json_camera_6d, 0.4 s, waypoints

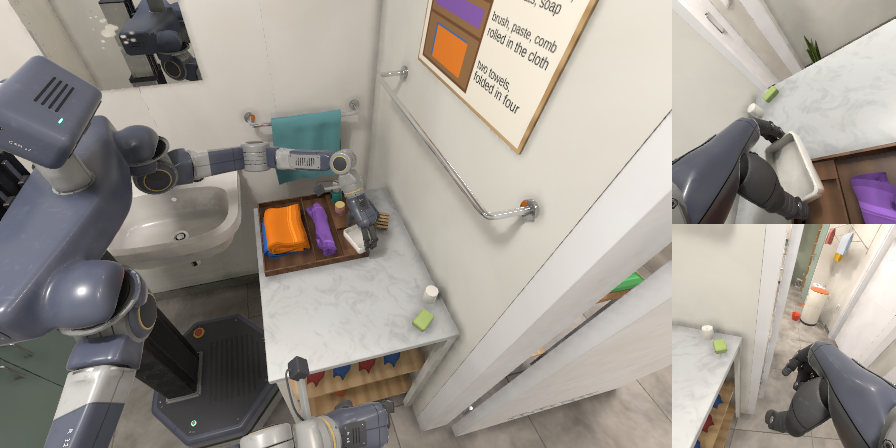R 56 334 585, 14 29 95, 99 -8 -12, 34, tips 15 13 125, 15 80 125, 6 43 74, -10 40 66, -21 39 60. L 73 37 992, 1 68 74, -55 -61 57, 90, tips 15 6 124, 24 -99 125, 6 -99 125, -10 -42 56, -22 -42 51. Base. Camera 850, -1 -67 -74
{"right": {"position": [0.056, 0.334, 0.585], "rotation": [-0.037, -0.953, 0.300, 0.990, -0.077, -0.120], "gripper": 0.034, "thumb": [0.015, 0.013, 0.125], "index": [0.015, 0.080, 0.125], "middle": [0.006, 0.043, 0.074], "ring": [-0.010, 0.040, 0.066], "little": [-0.021, 0.039, 0.060]}, "left": {"position": [0.073, 0.037, 0.992], "rotation": [-0.837, 0.407, -0.366, -0.547, -0.612, 0.570], "gripper": 0.090, "thumb": [0.015, 0.006, 0.124], "index": [0.024, -0.099, 0.125], "middle": [0.006, -0.099, 0.125], "ring": [-0.010, -0.042, 0.056], "little": [-0.022, -0.042, 0.051]}, "base": [0.000, 0.000, 0.000]}

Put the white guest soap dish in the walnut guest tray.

{"right": {"position": [0.056, 0.334, 0.585], "rotation": [-0.038, -0.953, 0.301, 0.990, -0.077, -0.119], "gripper": 0.033, "thumb": [0.015, 0.013, 0.125], "index": [0.015, 0.080, 0.125], "middle": [0.006, 0.043, 0.075], "ring": [-0.010, 0.040, 0.066], "little": [-0.021, 0.039, 0.060]}, "left": {"position": [0.051, 0.011, 1.025], "rotation": [-0.950, 0.230, -0.210, -0.311, -0.702, 0.641], "gripper": 0.075, "thumb": [0.016, -0.010, 0.127], "index": [0.023, -0.091, 0.127], "middle": [0.006, -0.093, 0.126], "ring": [-0.010, -0.042, 0.057], "little": [-0.022, -0.042, 0.051]}, "base": [0.000, 0.000, 0.000]}
